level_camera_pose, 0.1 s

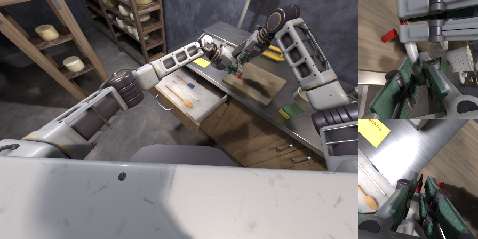R 342 403 617, -12 92 37, 93 24 -28, 15. L 309 418 554, 87 50 -4, 48 -85 -20, 15. Camera 695, 0 86 51, 100 0 0
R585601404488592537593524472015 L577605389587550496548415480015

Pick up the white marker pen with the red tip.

R586601404488592537593524472040 L577604388587549496548415480000
